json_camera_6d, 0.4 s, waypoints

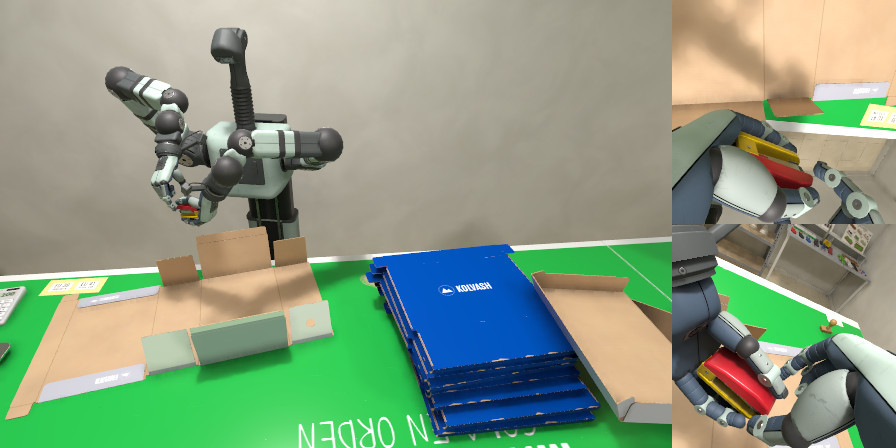R -399 -57 1003, 30 85 43, -36 51 -78, 26, tips 12 13 105, 14 65 106, 6 37 59, -8 35 52. L -392 -35 1008, -90 -3 43, -20 -86 -47, 33, tips 13 -16 105, 18 -61 106, 4 -61 105, -11 -56 102. Base. Camera 766, -1 -85 -53
{"right": {"position": [-0.399, -0.057, 1.003], "rotation": [0.886, -0.078, -0.457, -0.358, 0.513, -0.780], "gripper": 0.026, "thumb": [0.012, 0.013, 0.105], "index": [0.014, 0.065, 0.106], "middle": [0.006, 0.037, 0.059], "ring": [-0.008, 0.035, 0.052]}, "left": {"position": [-0.392, -0.035, 1.008], "rotation": [-0.381, 0.513, -0.769, -0.201, -0.858, -0.473], "gripper": 0.033, "thumb": [0.013, -0.016, 0.105], "index": [0.018, -0.061, 0.106], "middle": [0.004, -0.061, 0.105], "ring": [-0.011, -0.056, 0.102]}, "base": [0.000, 0.000, 0.000]}

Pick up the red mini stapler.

{"right": {"position": [-0.410, -0.091, 0.986], "rotation": [0.886, -0.079, -0.458, -0.358, 0.513, -0.780], "gripper": 0.026, "thumb": [0.013, 0.013, 0.105], "index": [0.014, 0.065, 0.106], "middle": [0.006, 0.037, 0.063], "ring": [-0.008, 0.034, 0.054]}, "left": {"position": [-0.392, -0.035, 1.008], "rotation": [-0.381, 0.513, -0.769, -0.201, -0.858, -0.473], "gripper": 0.014, "thumb": [0.013, -0.027, 0.103], "index": [0.017, -0.055, 0.105], "middle": [0.004, -0.059, 0.104], "ring": [-0.011, -0.056, 0.102]}, "base": [0.000, 0.000, 0.000]}
